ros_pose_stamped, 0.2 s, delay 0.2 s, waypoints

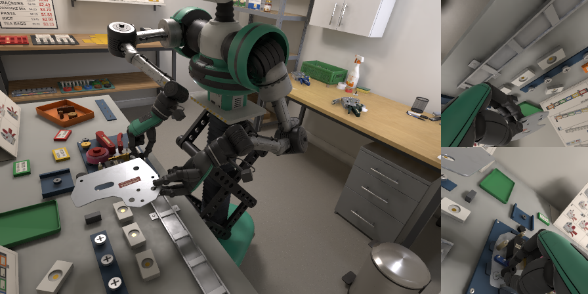R 384 120 66, 4 -2 -100, 98 -21 4, 2, tips 15 35 124, 16 59 125, 6 45 63, -10 43 56, -22 42 51. L 431 350 126, 98 -16 9, -6 19 98, 0, tips 14 -42 124, 24 -52 124, 6 -53 125, -10 -43 56, -22 -42 51. Base. Camera 632 815 537, -54 -67 -51, -81 58 10
right_pose: {position: {x: 0.3841, y: 0.1198, z: 0.0657}, orientation: {x: 0.777, y: 0.629, z: 0.007, w: 0.019}}
right_gripper: {position: 0.0018}
right_thumb: {thumb_x: 0.0153, thumb_y: 0.0353, thumb_z: 0.1243}
right_index: {index_x: 0.0159, index_y: 0.0592, index_z: 0.1254}
right_middle: {middle_x: 0.0064, middle_y: 0.0448, middle_z: 0.0631}
right_ring: {ring_x: -0.0105, ring_y: 0.0428, ring_z: 0.0561}
right_little: {little_x: -0.0219, little_y: 0.0415, little_z: 0.0512}
left_pose: {position: {x: 0.4306, y: 0.3498, z: 0.1264}, orientation: {x: 0.473, y: 0.481, z: 0.428, w: 0.601}}
left_gripper: {position: 0.0000}
left_thumb: {thumb_x: 0.0144, thumb_y: -0.0417, thumb_z: 0.1241}
left_index: {index_x: 0.0238, index_y: -0.0525, index_z: 0.1243}
left_middle: {middle_x: 0.0057, middle_y: -0.0531, middle_z: 0.1251}
left_ring: {ring_x: -0.0098, ring_y: -0.0433, ring_z: 0.0557}
left_little: {little_x: -0.0220, little_y: -0.0418, little_z: 0.0508}
base: {forward: 0.0000, left: 0.0000, turn_left: 0.000}

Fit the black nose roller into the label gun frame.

right_pose: {position: {x: 0.3841, y: 0.1198, z: 0.0537}, orientation: {x: 0.777, y: 0.629, z: 0.007, w: 0.016}}
right_gripper: {position: 0.0000}
right_thumb: {thumb_x: 0.0159, thumb_y: 0.0464, thumb_z: 0.1210}
right_index: {index_x: 0.0172, index_y: 0.0470, index_z: 0.1215}
right_middle: {middle_x: 0.0063, middle_y: 0.0449, middle_z: 0.0631}
right_ring: {ring_x: -0.0107, ring_y: 0.0431, ring_z: 0.0560}
right_little: {little_x: -0.0213, little_y: 0.0410, little_z: 0.0519}
left_pose: {position: {x: 0.4309, y: 0.3501, z: 0.1268}, orientation: {x: 0.475, y: 0.481, z: 0.426, w: 0.601}}
left_thumb: {thumb_x: 0.0228, thumb_y: -0.0844, thumb_z: 0.0962}
left_index: {index_x: 0.0192, index_y: -0.0353, index_z: 0.1154}
left_middle: {middle_x: 0.0046, middle_y: -0.0309, middle_z: 0.1111}
left_ring: {ring_x: -0.0099, ring_y: -0.0435, ring_z: 0.0556}
left_little: {little_x: -0.0217, little_y: -0.0419, little_z: 0.0508}
base: {forward: -0.0002, left: -0.0002, turn_left: -0.001}
